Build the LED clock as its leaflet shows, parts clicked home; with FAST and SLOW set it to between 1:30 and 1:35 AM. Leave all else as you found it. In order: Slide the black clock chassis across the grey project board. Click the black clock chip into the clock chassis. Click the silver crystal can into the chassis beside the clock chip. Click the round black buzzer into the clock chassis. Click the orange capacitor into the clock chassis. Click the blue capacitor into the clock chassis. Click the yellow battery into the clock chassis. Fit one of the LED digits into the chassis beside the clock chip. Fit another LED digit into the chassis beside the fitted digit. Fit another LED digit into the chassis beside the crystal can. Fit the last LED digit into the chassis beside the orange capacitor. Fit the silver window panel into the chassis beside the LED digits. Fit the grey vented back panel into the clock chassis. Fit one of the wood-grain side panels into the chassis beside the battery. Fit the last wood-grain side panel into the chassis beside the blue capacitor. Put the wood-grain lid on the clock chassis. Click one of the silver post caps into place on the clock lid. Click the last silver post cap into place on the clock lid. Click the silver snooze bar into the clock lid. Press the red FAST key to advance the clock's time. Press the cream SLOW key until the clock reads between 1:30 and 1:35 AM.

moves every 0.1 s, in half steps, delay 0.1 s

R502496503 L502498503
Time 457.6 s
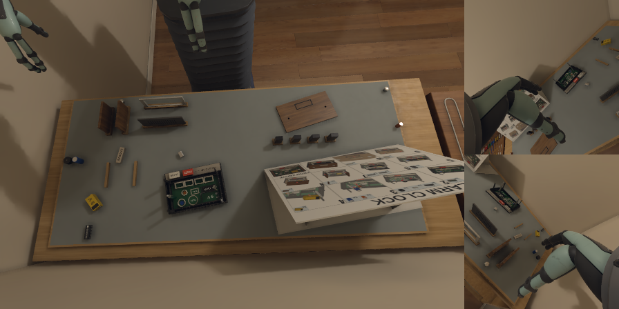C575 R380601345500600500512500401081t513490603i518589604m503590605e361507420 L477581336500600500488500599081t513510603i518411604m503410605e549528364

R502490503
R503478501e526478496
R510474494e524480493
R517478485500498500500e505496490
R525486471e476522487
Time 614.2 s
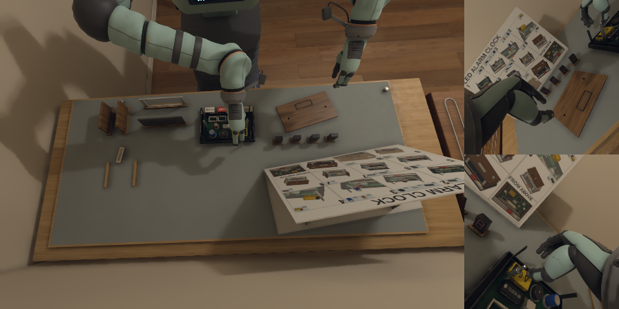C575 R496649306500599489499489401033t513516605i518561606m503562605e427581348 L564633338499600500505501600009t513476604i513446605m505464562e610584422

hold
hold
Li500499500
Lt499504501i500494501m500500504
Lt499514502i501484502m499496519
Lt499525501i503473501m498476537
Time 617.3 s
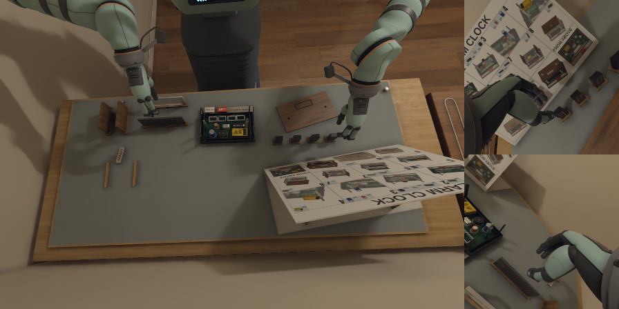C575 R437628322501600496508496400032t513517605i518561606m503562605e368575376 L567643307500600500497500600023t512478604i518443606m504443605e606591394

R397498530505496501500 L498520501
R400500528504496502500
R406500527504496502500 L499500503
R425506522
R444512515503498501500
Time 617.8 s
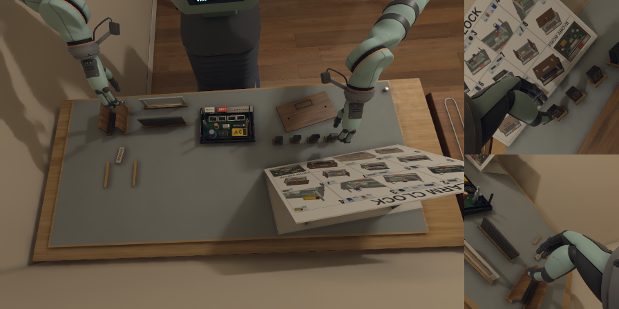C575 R410629330500600499512499401032t513517605i518561606m503562605e352583402 L567648306500600500497500600023t512479605i518442606m504443605e606593393

R466516509
R483516506
hold
R499500503
hold
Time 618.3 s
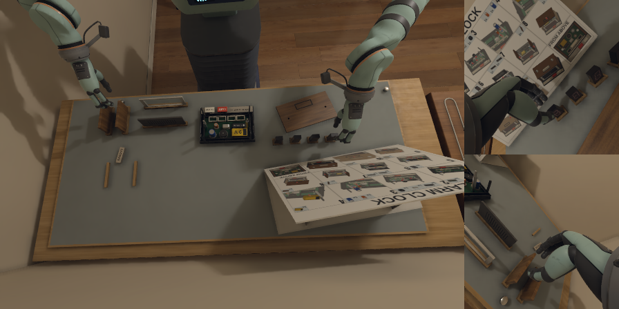C575 R403633332500600500513500401032t513517605i518561606m503562605e350585410 L567648306500600500497500600023t512479605i518442606m504443605e606593393

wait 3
R501498502
R504498502
hold
R501496502
hold
hold
L500506500500498500500
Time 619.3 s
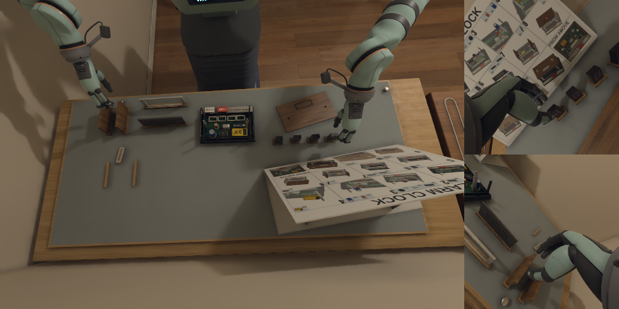C575 R404633332500600500513500401032t513517605i518561606m503562605e350585410 L567648306500600500497500600023t512479605i518442606m504443605e606593393

L502516499
L502522499
L501522502
L501518502
L501512502
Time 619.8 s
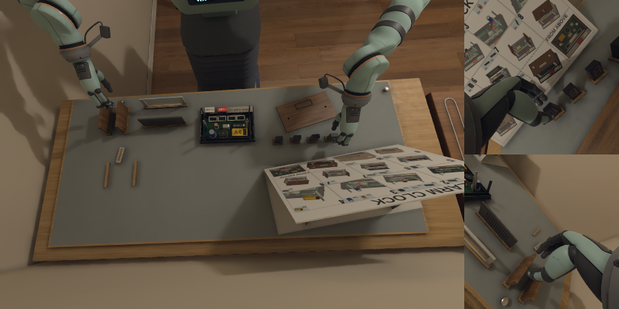C575 R404633332500600500513500401032t513517605i518561606m503562605e350585410 L567652306500600500496500600023t512479605i518442606m504443605e606595392

L499506503
hold
hold
Lt500496500i500504500m500503500
Lt500494500i500506500m500505500
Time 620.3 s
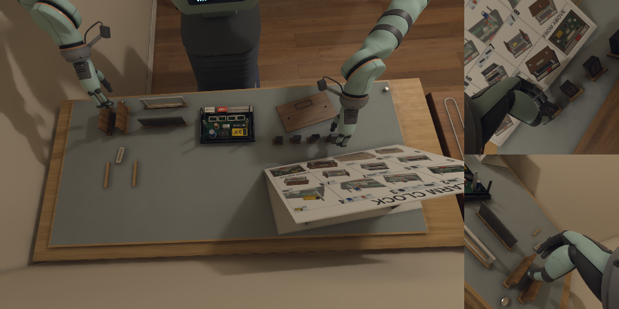C575 R404633332500600500513500401032t513517605i518561606m503562605e350585410 L567655306500600500496500600023t512479605i518443606m504443605e606596391

Li500506500m500505500
Lt500495500i500506500m500505500
Lt500495500i500506500m500505500
Li500507500m500505500
Lt500498499i500503499m500501499
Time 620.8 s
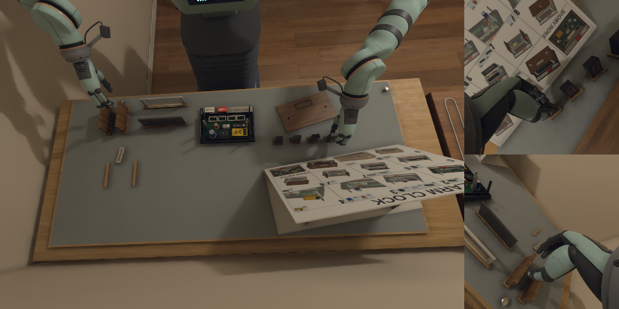C575 R404633332500600500513500401032t513517605i518561606m503562605e350585410 L567655306500600500496500600010t512472605i518451606m504450606e606596391

Lt501494498i499505498m500501499
Lt501490496i499506497m500502498
Lt501490497m500502499
Lm500503499
Li500507498
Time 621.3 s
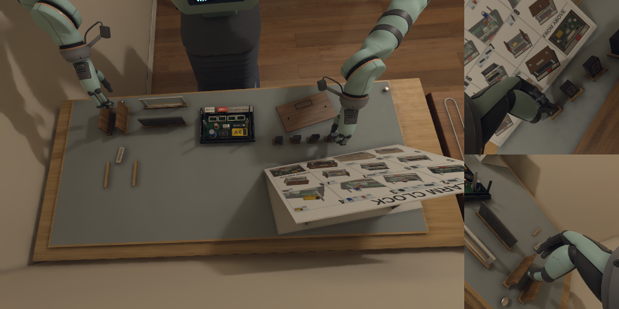C575 R404633332500600500513500401032t513517605i518561606m503562605e350585410 L567655306500600500496500600008t512472604i518451606m503450605e606596391

hold
hold
hold
hold
hold
L498496501
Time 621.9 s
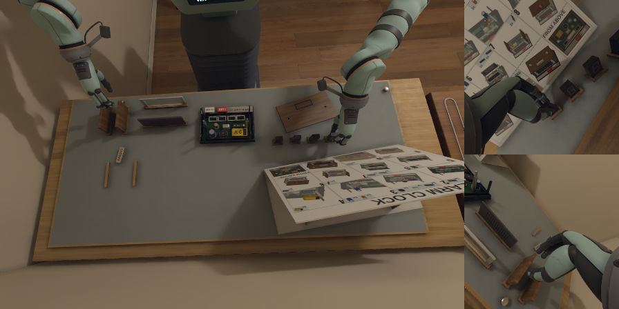C575 R404633332500600500513500401032t513517605i518561606m503562605e350585410 L567655306500600500496500600008t512472604i518452606m503450605e606596391

hold
hold
hold
L499486503
L499476503
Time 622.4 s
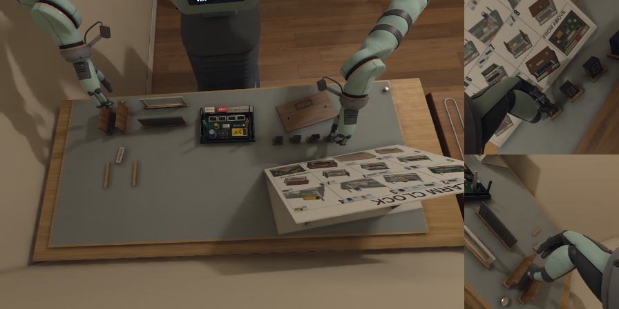C575 R404633332500600500513500401032t513517605i518561606m503562605e350585410 L567654306500600500496500600008t512472604i518452606m503450605e606596391

L498468504
L495464503
L490462503
L485464507
L475466508
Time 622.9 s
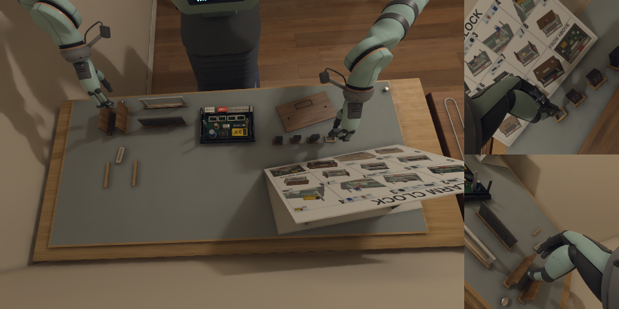C575 R404633332500600500513500401032t513517605i518561606m503562605e350585410 L566646306500600500496500600008t512472604i518452606m503450605e606593392

L465466512
L454468514
L446472514
L438478517e482488474
L433482520
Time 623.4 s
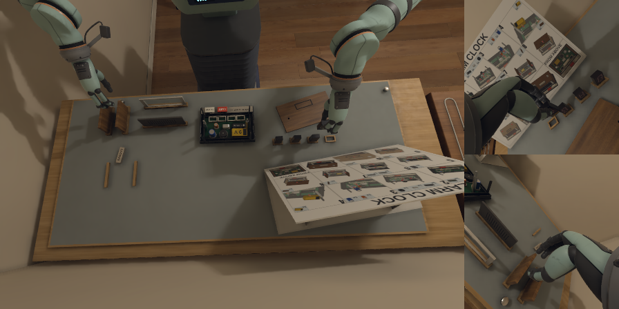C575 R404633332500600500513500401032t513517605i518561606m503562605e350585410 L554638309500600500496500600008t512472604i518452606m503450605e604591389

L426484521
L422488522500502500500
L416494523
L408496526
L402496527
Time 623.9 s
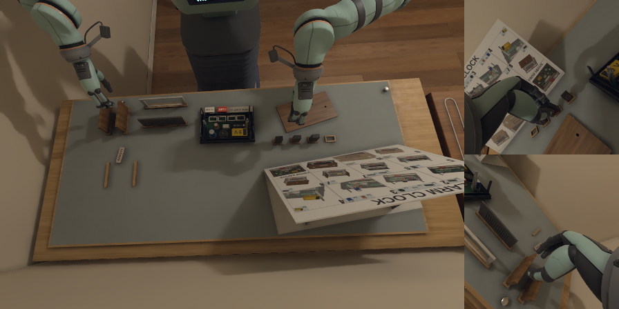C575 R404633332500600500513500401032t513517605i518561606m503562605e350585410 L532636315501600500496500600008t512472604i518452606m503450605e596588379

L400496528501502502500
L404498528
L411500526
L422504522
L437510520
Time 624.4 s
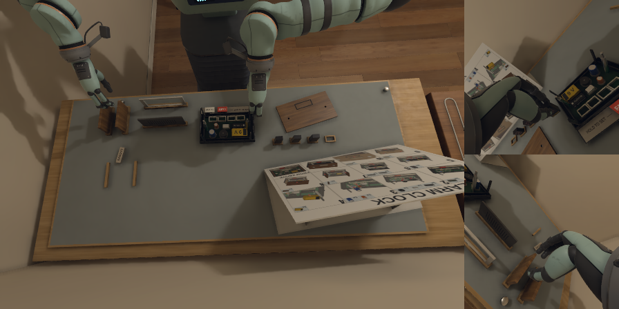C575 R404633332500600500513500401032t513517605i518561606m503562605e350585410 L503636322500600500497500600008t512472604i518452606m503450605e576585362

L459518513
L477526509
L491534505
L499538503
L501532502
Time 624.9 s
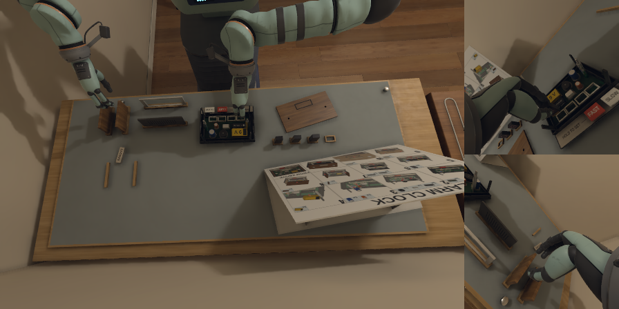C575 R404633332500600500513500401032t513517605i518561606m503562605e350585410 L496644324500600500497500600008t512472604i518452606m503450605e570587358

L501522502
hold
L502500503
hold
hold
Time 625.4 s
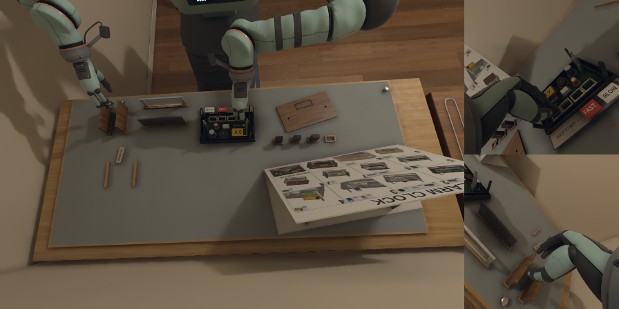C575 R403633332500600500513500401032t513517605i518561606m503562605e350585410 L496648324500600500497500600008t512472604i518452606m503450605e569591356

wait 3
L503496501
hold
hold
L502498503
hold
hold
L507498503498496501500
L509500504498492504500
L507504503
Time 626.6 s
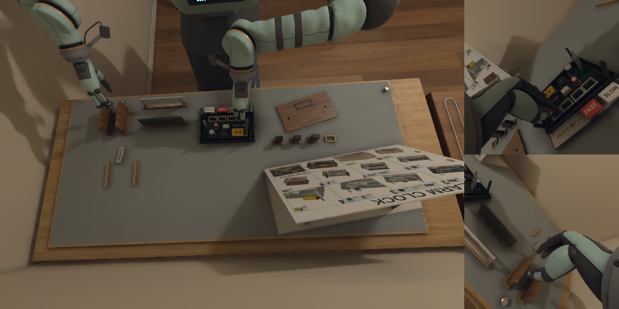C575 R403633332500600500513500401032t513517605i518561606m503562605e350585410 L497649324500600500496500600008t512472604i518452606m503450605e570591357

L504506502
L501506502
L501506502
L504506502t502492498m500502499
L504508502
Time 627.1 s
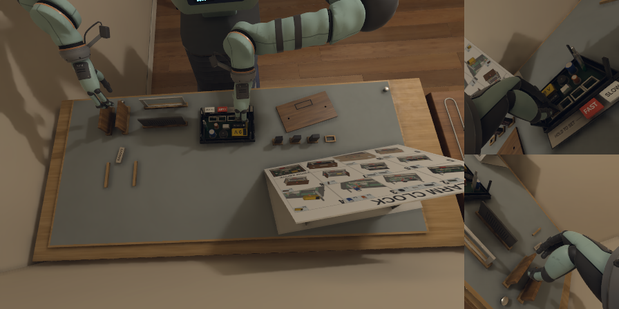C575 R403633332500600500513500401032t513517605i518561606m503562605e350585410 L497651324499600499494501600008t512472604i518452606m504450605e570592356

L504508502t502491497i499507497
L503506501
hold
Lt501491498
hold
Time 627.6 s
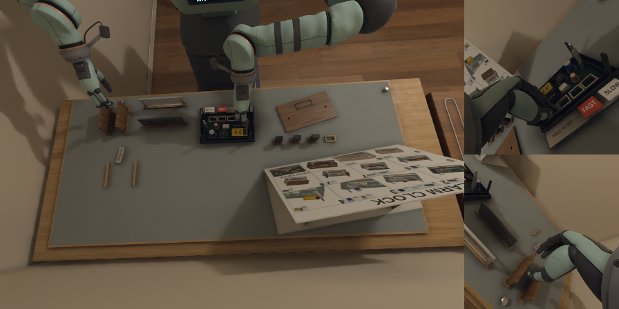C575 R403633332500600500513500401032t513517605i518561606m503562605e350585410 L497652324499600499494501600008t513472604i518452605m504451605e570593356

hold
hold
Lt501493498i499505498m500501500
L501498502t500498500i500502500
Lt500501500i500499500m500499500
L504496502t500501500i500499500m500499500
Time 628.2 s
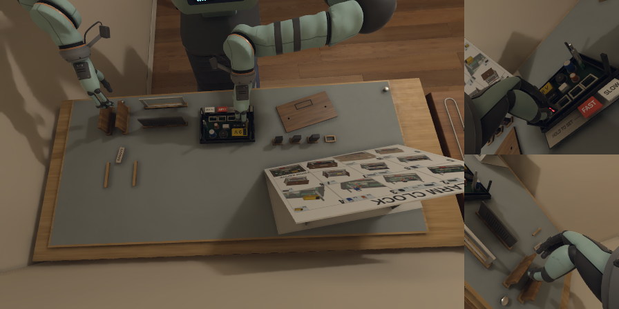C575 R404633332500600500513500401032t513517605i518561606m503562605e350585410 L497652324499600499494501600009t512473605i518451606m504450605e570593356

L504484502t500502500i500498500m500498500
L501470502t500502500i500498500m500497500
L501468502t500504500i500494500m500494500
L502476503m500496500
L502486503t500502500
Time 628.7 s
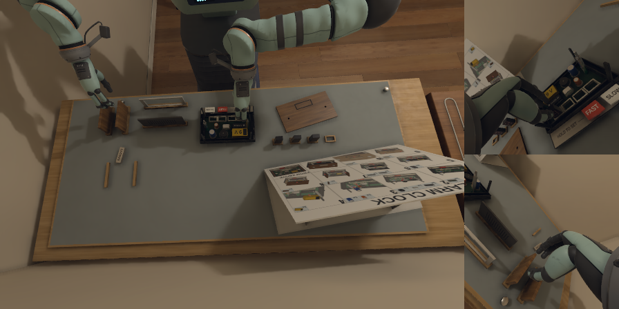C575 R404633332500600500513500401032t513517605i518561606m503562605e350585410 L497647324498600499494501600018t512476605i518447606m504446605e570590357

hold
hold
hold
hold
L501482502t501502500i500498500m500498500
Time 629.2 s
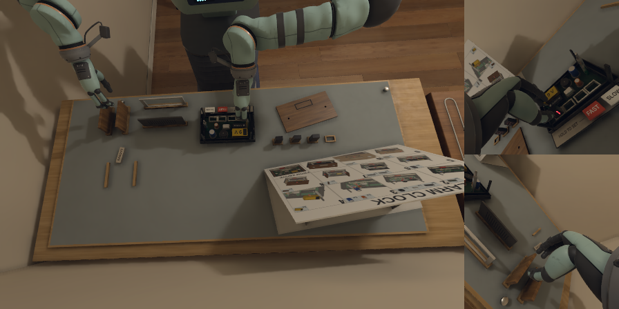C575 R404633332500600500513500401032t513517605i518561606m503562605e350585410 L497646324498600499494500600020t512477605i518444606m504445605e570589357

L501466502
L505462501
L513466499
L529474494
L547482488
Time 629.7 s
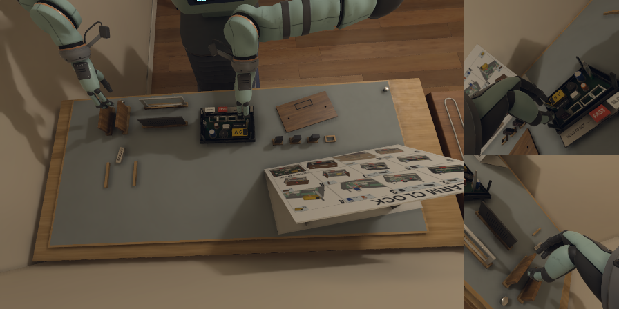C575 R403633332500600500513500401032t513517605i518561606m503562605e350585410 L499639323498600499494501600024t513479605i518442606m504443605e572585359

L566488481
L581494476499502498500
L592498474
L596498472
L596498472
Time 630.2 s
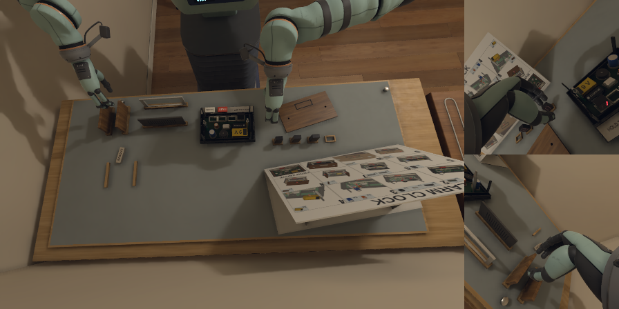C575 R404633332500600500513500401032t513517605i518561606m503562605e350585410 L520637317499600499495501600024t513479605i518442606m504443605e587588369

L593496472
L583498475499502498500
L575502478
L564506482
L553508484
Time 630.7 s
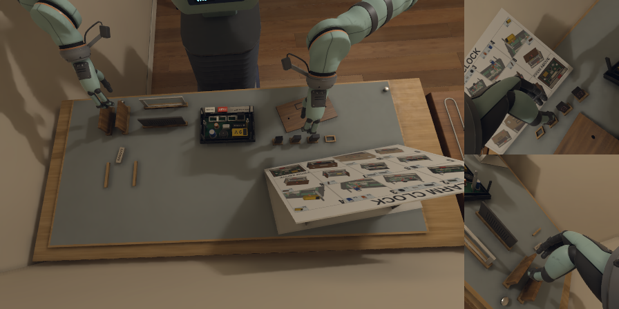C575 R404633332500600500513500401032t513517605i518561606m503562605e350585410 L543638309499600499496501600024t513479605i518442606m504443605e599591382

L544514487
L534520491502500499500
L523524495
L515526498e503508501
L507522500e498502497
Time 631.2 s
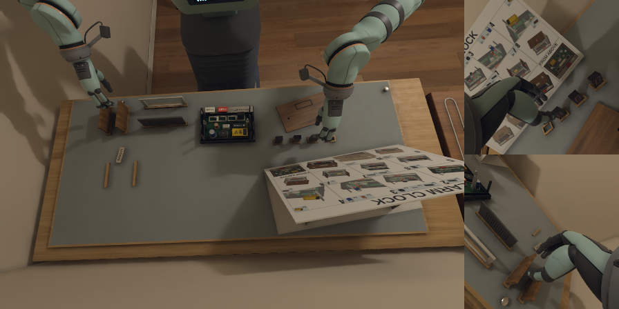C575 R404633332500600500513500401032t513517605i518561606m503562605e350585410 L553644306500600500496500600024t513479605i518442606m504443605e602593386

L501516502e500508496
L499508503e500508496
Le497502495
hold
hold
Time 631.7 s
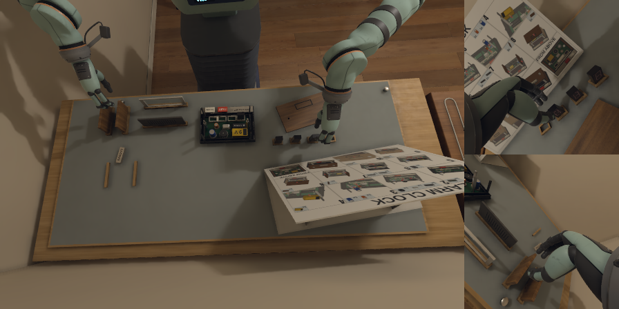C575 R404632331500600500513500401032t513517605i518561606m503562605e350585410 L554647306500600500496500600024t513479605i518442606m504443605e602594386

hold
hold
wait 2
L499496503
hold
hold
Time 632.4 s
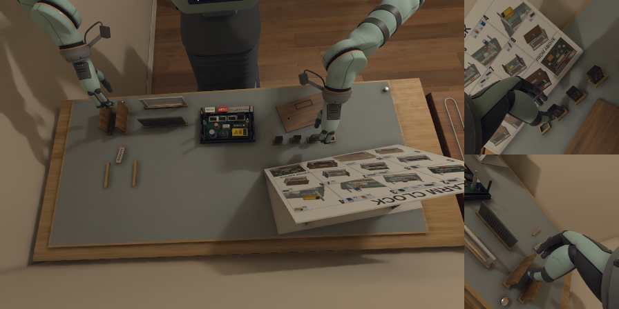C575 R404633332500600500513500401032t513517605i518561606m503562605e350584410 L554647306500600500496500600024t513479605i518442606m504443605e602594386

L499508498
L501518497
L502522499
L500522500
L501518502
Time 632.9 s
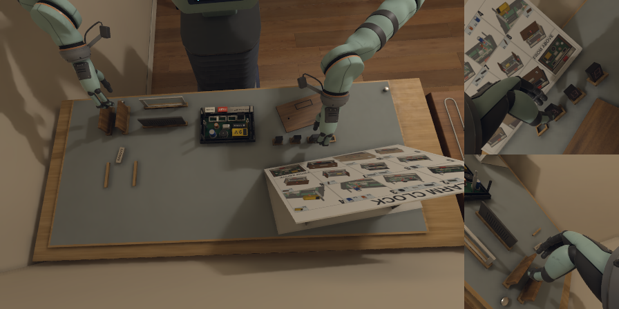C575 R404633332500600500513500401032t513517605i518561606m503562605e350584410 L553651305500600500496500600024t513479605i518442606m504443605e602595385

L501512502499502498500
hold
L499500503
hold
Lt500493500i500507500m500505500
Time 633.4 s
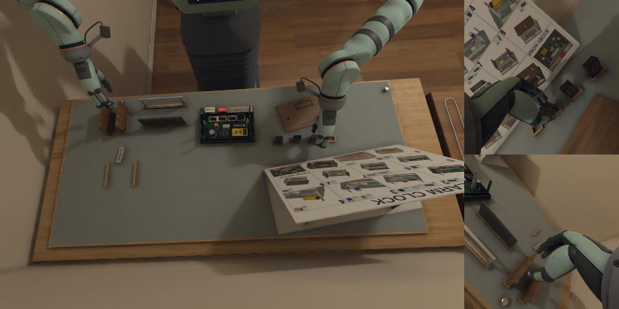C575 R404633332500600500513500401032t513517605i518561606m503562605e350584410 L554655305501600500497500600024t513479605i518442606m504443605e602597384

hold
Lt500493500i500507500m500505500
Lt500494500i500508500m500505500
Lt500494500i500507500m500505500
Lt500499499i500502499m500505500
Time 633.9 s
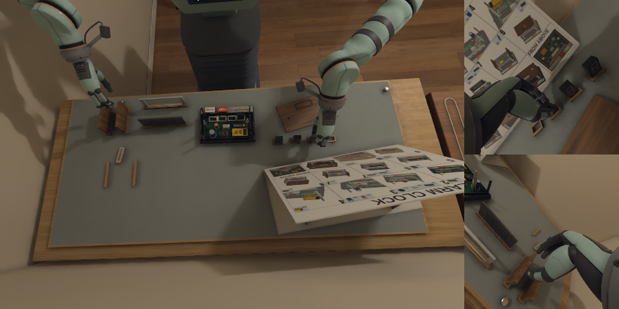C575 R404633332500600500513500401032t513517605i518561606m503562605e350584410 L553655305500600500497500600010t513472605i518450606m504449605e602597384

Lt500494498i499506498m500501499
Lt501489496i499508497m500501498
Lt501487496i499508497
Lm500502499
Lt501489497i500509497
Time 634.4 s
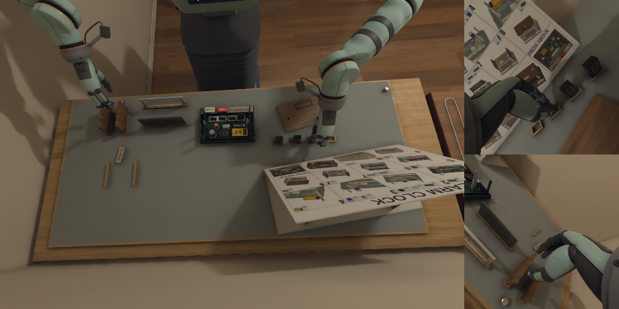C575 R404633332500600500513500401032t513517605i518561606m503562605e350584410 L553655305500600500497500600008t513471605i518452606m504450605e602597384

hold
hold
hold
hold
hold
L499486503
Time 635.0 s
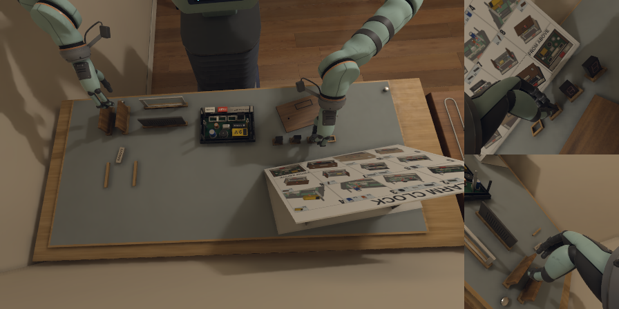C575 R404633332500600500513500401032t513517605i518561606m503562605e350584410 L554655305500600500497500600008t513471605i519452606m504450605e602597384

L499474503
L499466503
L499460503
L495454503
L489450505
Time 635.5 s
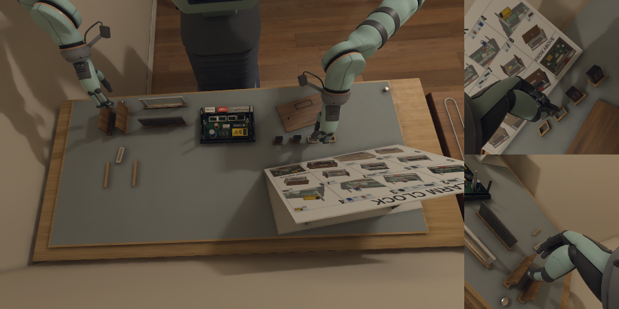C575 R404633332500600500513500401032t513517605i518561606m503562605e350584410 L553646306500600500497500600008t512471605i519452606m504450605e602594385

L484452508
L477454509
L471458510
L467464511
L459468513
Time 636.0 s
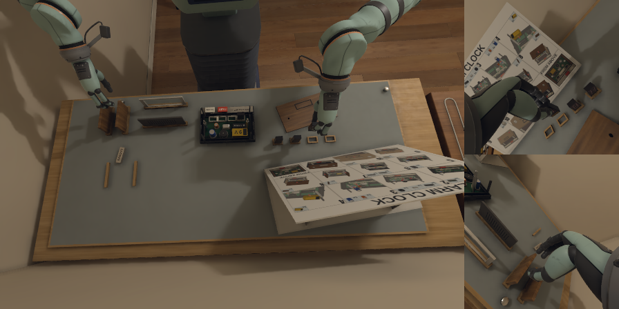C575 R404633332500600500513500401032t513517605i518561606m503562605e350584410 L547635307500600500497500600008t512471605i519452606m504450605e600590384

L453470515
L451476516t503489497
L448482518
L440484520
L430488524501500502500
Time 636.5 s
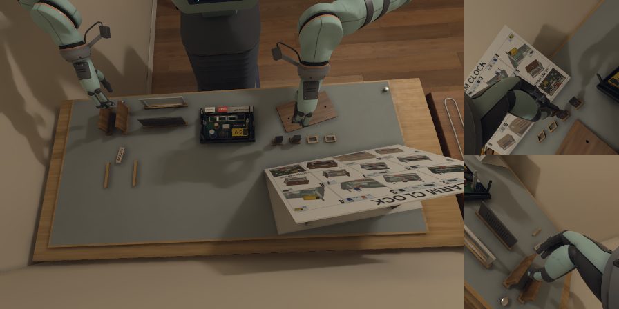C575 R404633332500600500513500401032t513517605i518561606m503562605e350584410 L533629311501600500497500600008t513471605i519452606m504450605e595587378

L423492523
L420496526e451482457
L422500526
L426502524
L434508522
